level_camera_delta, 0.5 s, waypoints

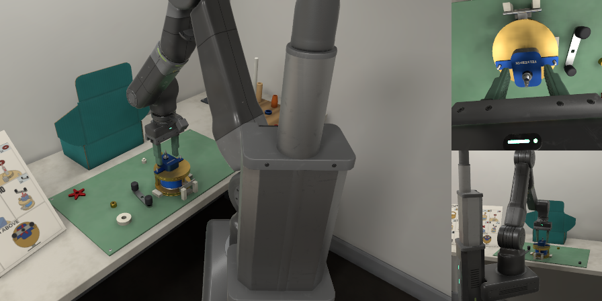R -169 601 930, 0 100 0, -66 0 -75, 54. Base. Camera 703, 1 53 85, 100 -2 0

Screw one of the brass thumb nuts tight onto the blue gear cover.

R460464466500470500479 B500500500
